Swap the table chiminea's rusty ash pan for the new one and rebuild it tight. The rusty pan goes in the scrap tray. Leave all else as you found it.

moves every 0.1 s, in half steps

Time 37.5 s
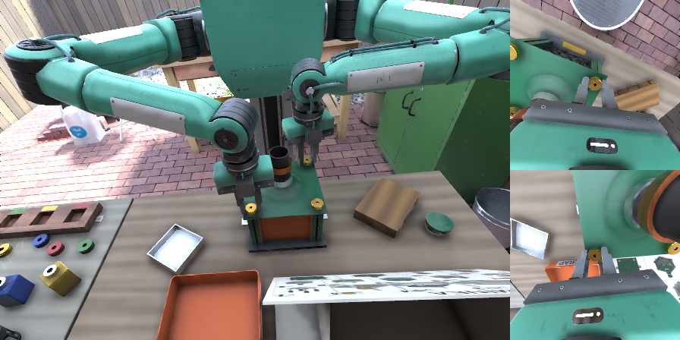C541 R487614339500600501598500518024e402536368 L524613374500600500595500531024e616551369

R502498500498392500500e504506498 L498498504500392498500e498504500
R502498500498392500500 L498498504500392498500
R502498500498392500500 L498498504500394498500
R502498500498390500500 L498498504500392500500
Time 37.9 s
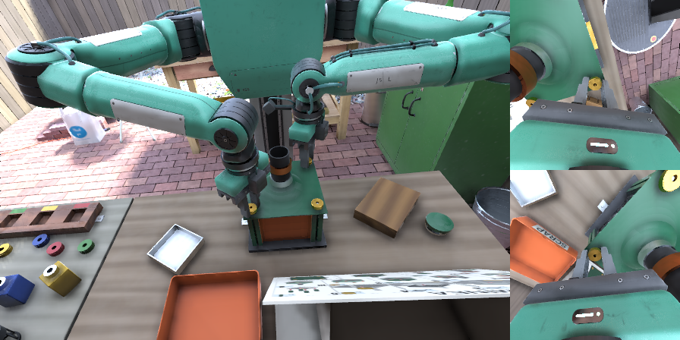C541 R487614339500600500554500584024e401537368 L524613374500600500542500591024e616553369

R502498502498392500500e500506498 L498498502500392500500e498504498
R504498502498392500500 L498498502500392500500
R504498502500392500500 L498498502500392500500
R504498502500392500500e504500498 L498498502500394500500
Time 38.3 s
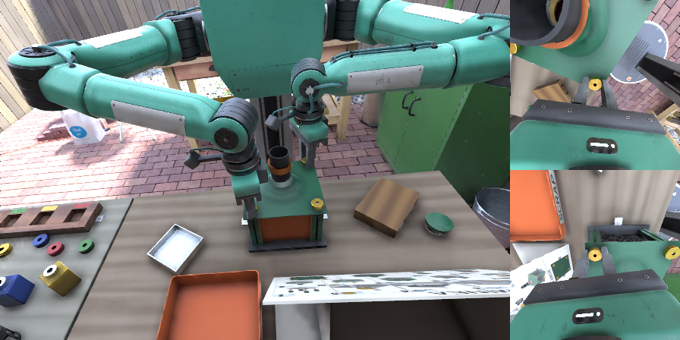C541 R487614339499600500475500597024e401539368 L524613374500600500462500592024e616554370

R504498502500392498500 L498498502500394500500
R504498504500392498500 L498498502500392500500e498506500
R502498504500392500500 L498498502500392500500
R502498504500392500500 L498498502500394500500
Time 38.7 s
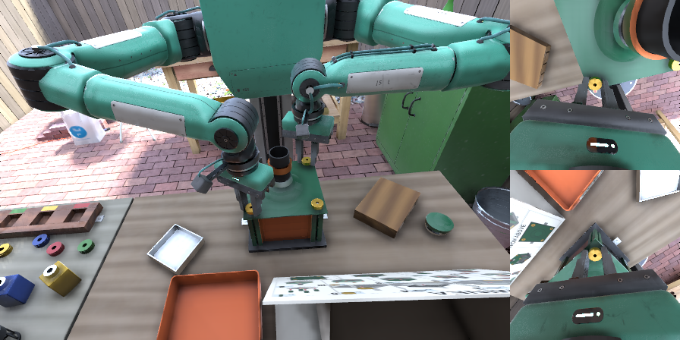C541 R487614339500600500412500547024e401539368 L524613375500600500407500536024e616556370

R502498504500392500500 L498498502500394500500
R502498504500392500500e502502498 L498498502500392498500e498506498
R502498504500392500500 L498498502500392498500
R502498504500392500500 L498498502500392498500
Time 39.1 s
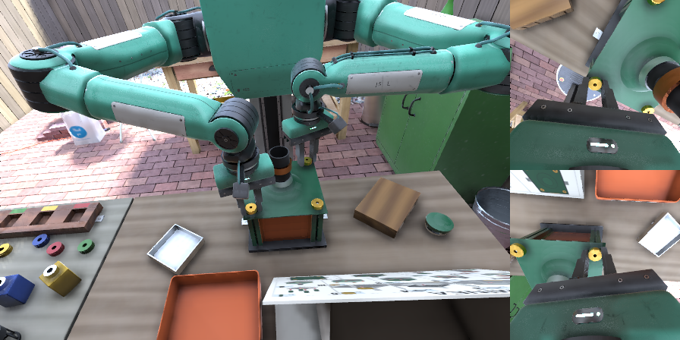C541 R487614339500600500405500468024e401540368 L524613374500600500410500456024e616558370

R502498504500392500500 L500498502500392498500
R500498504500392500500e502502498 L500498502500392498500e500510500
R500498504500400500500 L500498502500400498500
R500498504500438500500 L500498502500438498500
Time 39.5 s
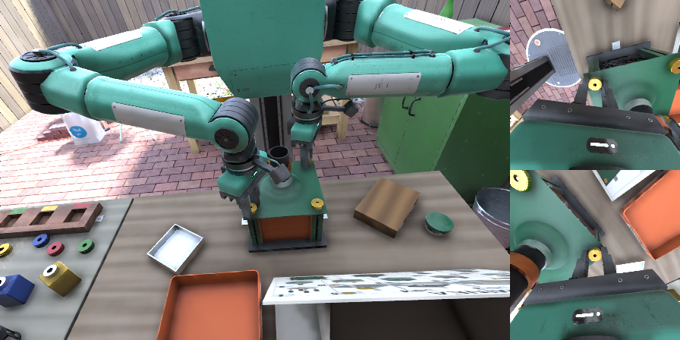C541 R488614339500600500448500415024e401540368 L523613374499600500459500409024e616561370

R500498504500478500500 L500498502500478498500
hold
hold
R500498504500516500510 L500498502500516500510
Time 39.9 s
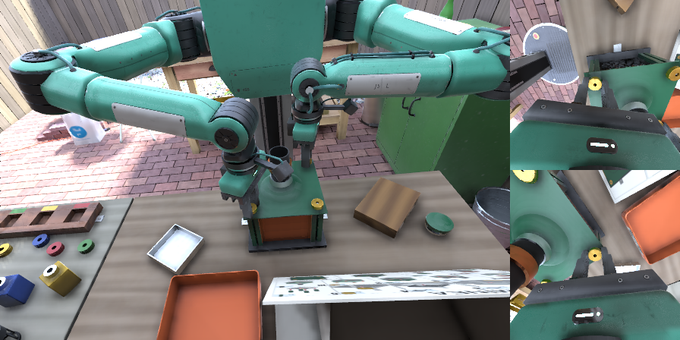C541 R488614339500600500455500411024e401541368 L523613374500600500467500406024e616561370

R500498504500536500508 L500498502500536500508
R500498504500566500500 L500498502500566498500
R500498502500594500500e504496498 L500498502500594498500e496484496
R500498500500606500500 L500498502500606500500
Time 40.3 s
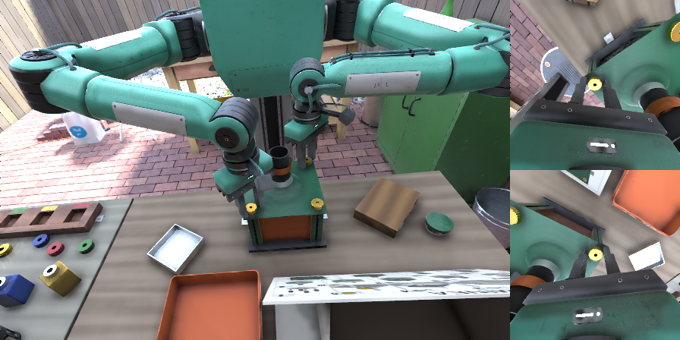C541 R488614339500600500415500448032e401540368 L523613374500600500422500438032e616559370

R500498502500608498500 L500498502502606502500
R500498502500610498500 L500500502502608500500
R498498502500608500500e504496498 L500498502500608500500e498488498
R500498502500608500500 L498498502500608500500
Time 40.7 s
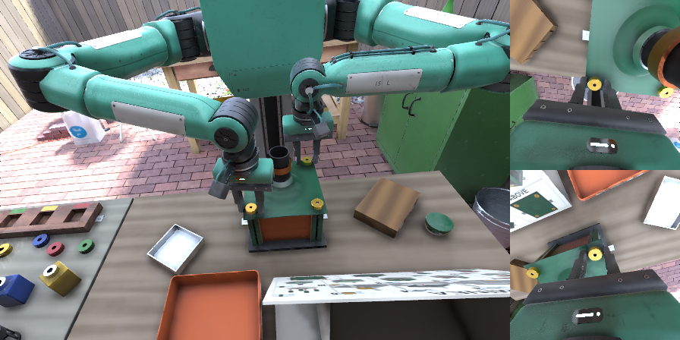C541 R487614339500600500404500528032e401539368 L523613374500600500401500515032e616557370

R500498502500608500500 L500498502500608500500
R500498502500608500500e504496498 L500498502500608502500
R500498502500608500500 L500498502500608502500
R502498502500606498500 L500498502500608500500e498488498
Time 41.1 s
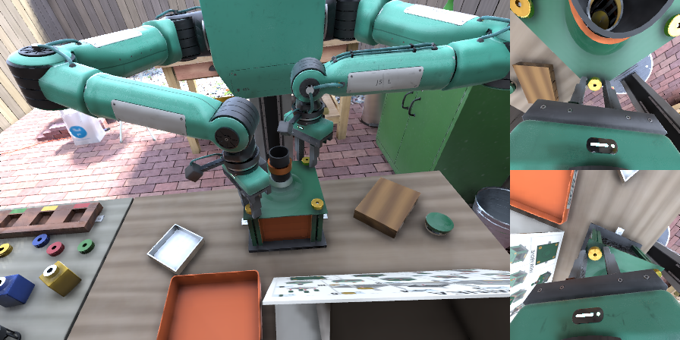C541 R488614339500600500455500589032e401538368 L523613374499600500444499583032e616556370

R500498502500608498500 L500500502500608500500
R498498502500608500500e506494498 L500498502500608500500
R500498502500608500500 L500498502500608500500
R500498502500608500500 L500498504500608500500
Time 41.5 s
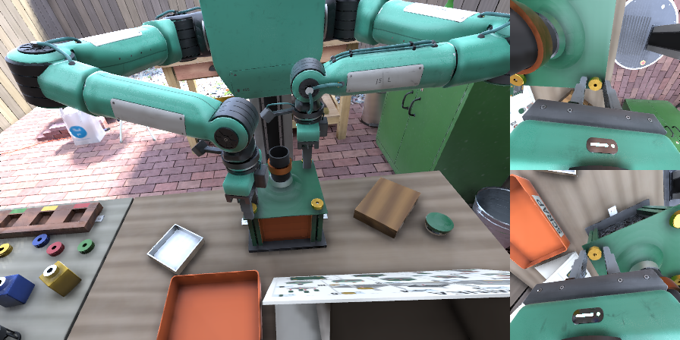C541 R488614339500600500535500594032e401537368 L523613374500600500522500597032e616554369

R500498502500608500500 L500498504500606500500e498488498
R500498502500608500500 L500498502500606500500
R500498504500608500500e506490498 L500498502500608500500
R500498502500608500500 L500498502500610502500
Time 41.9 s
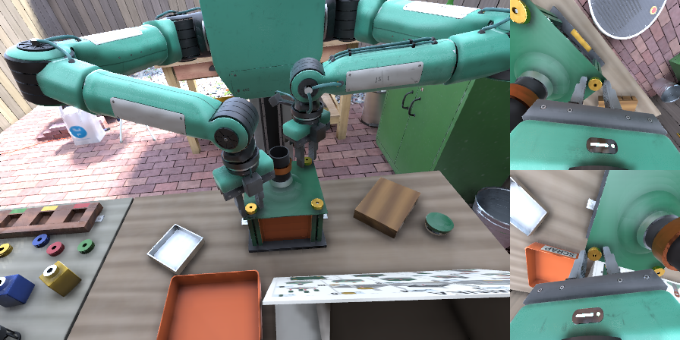C541 R488614339500600500592500539032e402536368 L523612374500600500586500551032e616551369

R500498502500608500500 L500500502500608502500
R500500502500608500500 L500500502500608500500
R498498502500608500500 L498498502500608500500e498490498
R498498502500608500500 L500498502500608500500
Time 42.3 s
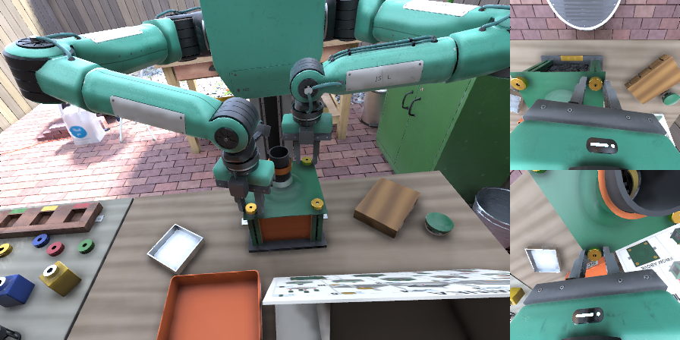C541 R487614339500600500591500459032e402535368 L523613374500600500596500471032e615550369

R500498502500608500500e508488498 L500498502500608500500
R502498502500608500500 L500498502500608502500
R500498502500608500500 L500498502500606502500
R500498502500608500500 L500498502500606500500e500492498
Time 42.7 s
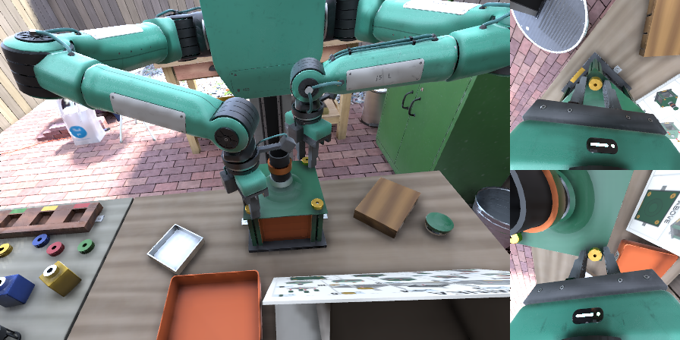C541 R488614339500600500531500405032e403533368 L523613375500600500544500410032e616549369

R500498502500600500500 L500498502500600500500
R500498502500562500500 L500500502500562500500
L500500502500522500500
hold
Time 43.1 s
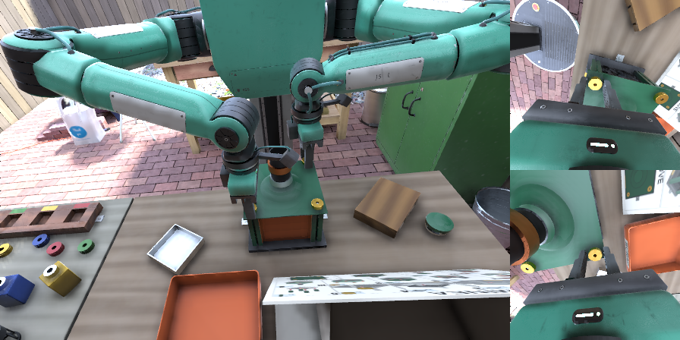C541 R488614339500600500494500400032e403532368 L523613374500600500507500400032e615548369

R500498502500500500500
hold
R500498504500498500468 L500498502500498500468
R500500504500484500500 L500498502500484500500
R500500502500464500500 L500498502500464500500
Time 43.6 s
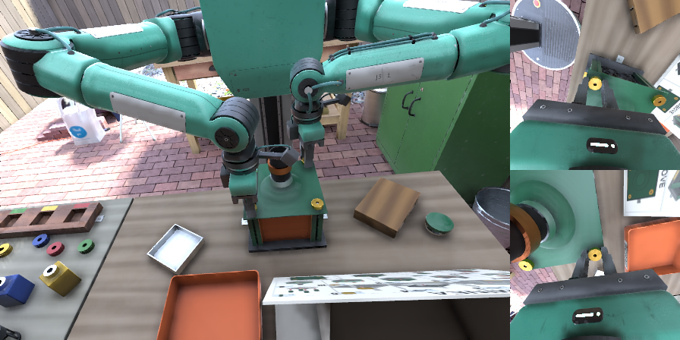C541 R488614339500600500502500400025e403532368 L523613374500600500516500401024e615548369

R500500502500434500500 L500498502500434500500
R500498502500406500500e496510500 L500498502500408500500e500502500
R500498502500394500500 L500498502500396500500
R500498502500392500500e502506498 L500498504500392500500
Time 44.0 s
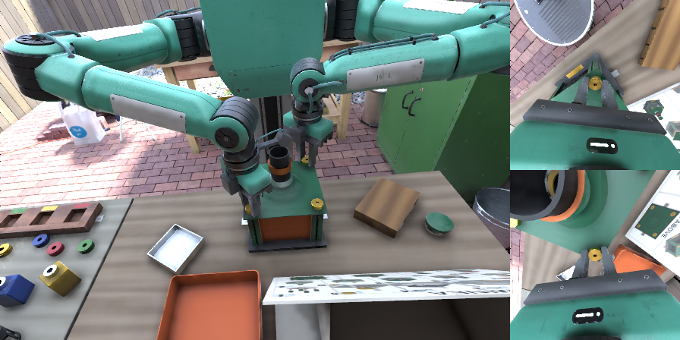C541 R488614339500600500566500425024e402534368 L523613374500600500576500435024e616549369

R500498502500392500500 L500498504500392498500
R500498502500392500500 L500498504500392498500
R500498500500392500500 L500498504500392500500
R500498500500394500500e502506498 L498498504500394498500e498504498
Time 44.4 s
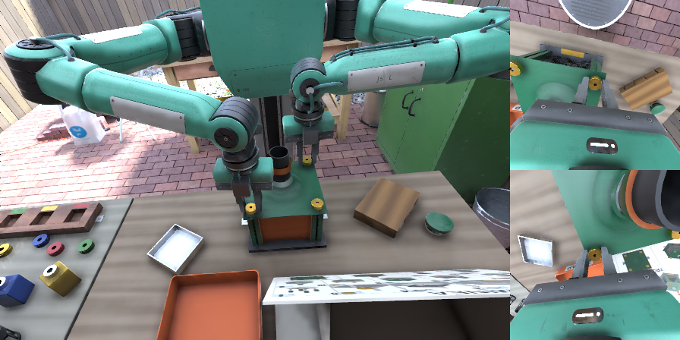C541 R487614339500600500600500497024e402536368 L524613374500600500599500511024e616551369

R500498500500392500500 L498498504500392498500
R502498500498392500500 L498498504500392498500
R502498500498390500500 L498498504500392498500
R502498500500392500500e502506498 L498498504500392498500e498504498
